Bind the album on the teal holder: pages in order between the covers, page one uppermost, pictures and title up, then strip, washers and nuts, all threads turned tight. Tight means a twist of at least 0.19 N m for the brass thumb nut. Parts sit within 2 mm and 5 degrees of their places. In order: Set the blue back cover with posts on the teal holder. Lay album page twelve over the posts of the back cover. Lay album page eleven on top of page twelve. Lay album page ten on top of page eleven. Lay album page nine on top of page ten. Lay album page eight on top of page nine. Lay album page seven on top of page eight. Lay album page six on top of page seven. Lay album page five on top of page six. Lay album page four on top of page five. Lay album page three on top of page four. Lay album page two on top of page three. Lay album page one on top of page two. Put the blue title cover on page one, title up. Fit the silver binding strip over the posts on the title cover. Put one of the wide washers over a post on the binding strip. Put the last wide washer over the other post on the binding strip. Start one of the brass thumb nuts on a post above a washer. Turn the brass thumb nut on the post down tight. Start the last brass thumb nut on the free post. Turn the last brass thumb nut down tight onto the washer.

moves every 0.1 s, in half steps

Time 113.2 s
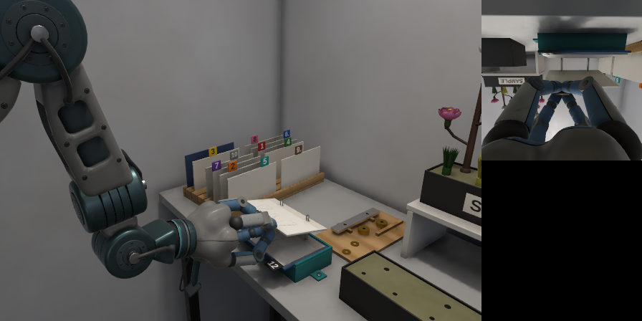C521 R511588395579525556474432568003t500489656i511500656m500511656r489500656e447501351

R502504501
hold
hold
R500516500t500515492i472500480m500472480r526500482
R501532498t500506497i487500493m500487493r512500494
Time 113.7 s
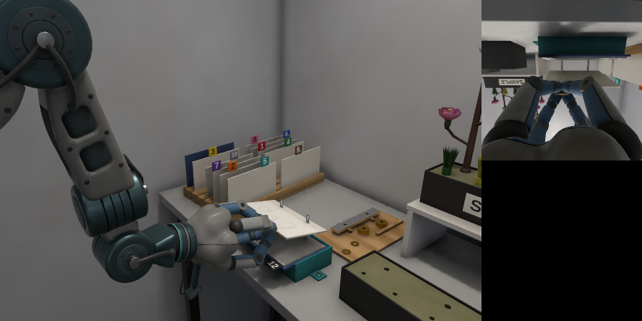C521 R511591395579525556473432568003t500489656i511500656m500511656r489500656e448503352

R503538499t500499500i501500500m500501500r499500500
R503534499t500497500i503500500m500503500r497500500
R502522501t500496500i504500500m500504500r496500500
R500506500t500493500i508500500m500508500r492500500
R490500493t500492501i508500500m500509501r491500501
